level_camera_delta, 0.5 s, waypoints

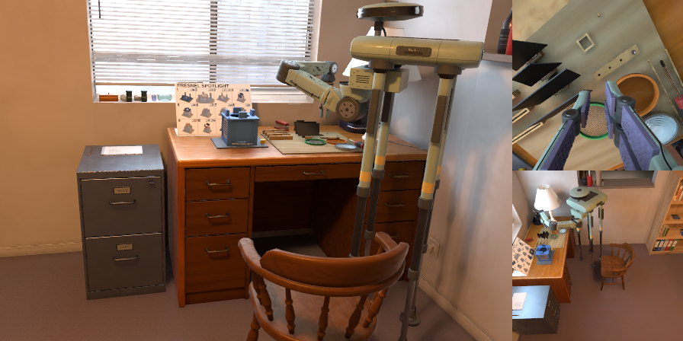R 388 435 2401, -1 100 0, 93 1 -36, 19. Base. Camera 576, 1 31 95, 100 -5 0

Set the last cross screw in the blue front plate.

R549590510500492499500 B500500500
